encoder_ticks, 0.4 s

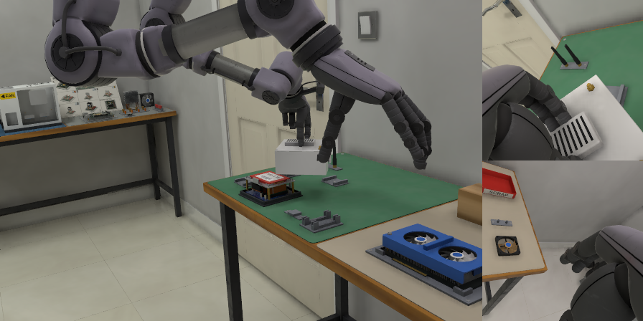R joints -14 8 119 5 -68 4, 400 -300 303, 0 0 -100, 100 0 0, 96, tips 15 -12 123, 26 105 124, 5 106 125, -16 106 122, -40 102 103. L joints -31 -1 98 -39 -71 106, 189 371 162, 2 -1 -100, 3 -100 1, 34, tips 14 -24 124, 23 -72 125, 5 -72 125, -12 -42 56, -28 -39 51. Torso joints 763. Base. Camera 434 -942 475, -30 92 -26, 96 29 -7
1887,2137,3403,2109,1277,2094,96,15,-12,123,26,105,124,5,106,125,-16,106,122,-40,102,103,1693,2040,3158,1599,1236,3258,34,14,-24,124,23,-72,125,5,-72,125,-12,-42,56,-28,-39,51,763,0,0,2048

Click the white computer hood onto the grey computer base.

1887,2136,3403,2108,1277,2094,96,15,-12,123,26,105,124,5,106,125,-16,106,122,-40,102,103,1676,2046,3178,1722,1022,3553,19,20,-64,107,21,-51,119,5,-52,117,-12,-42,56,-27,-39,51,763,0,0,2048
